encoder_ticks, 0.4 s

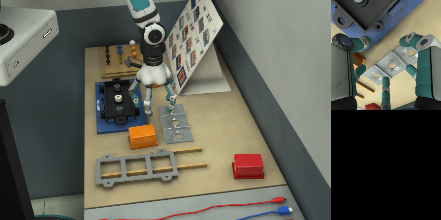R joints -29 46 115 1 19 12, 453 219 70, -1 0 -100, 96 27 -1, 92, tips 0 -54 147, 51 -17 146, 32 44 147, -31 44 147, -51 -16 147. Torso joints 858. Base. Camera 802 -985 901, -21 80 -57, 97 23 -3
1719,2572,3355,2057,2269,2190,92,0,-54,147,51,-17,146,32,44,147,-31,44,147,-51,-16,147,858,0,0,2048

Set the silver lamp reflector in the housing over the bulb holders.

1754,2638,3233,2054,2324,2102,94,0,-55,147,52,-17,146,33,45,147,-32,45,147,-52,-17,147,858,0,0,2048
